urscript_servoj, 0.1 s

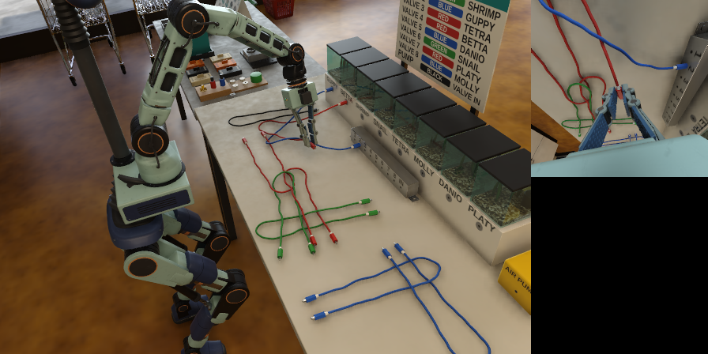R joints 3 26 10 104 -30 54 107, 519 -51 99, 5 -34 -94, 99 13 0, 13. Torso joints 272. Base. Camera 72 -1158 929, 19 75 -63, 94 -33 -10
servoj([0.0528, 0.4471, 0.1784, 1.8136, -0.5300, 0.9459, 1.8719])
rq_move(230)
set_torso([0.272])
set_base([0.000, 0.000, 0.0000])

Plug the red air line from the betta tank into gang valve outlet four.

servoj([0.0527, 0.4424, 0.1792, 1.8057, -0.5242, 0.9603, 1.8658])
rq_move(255)
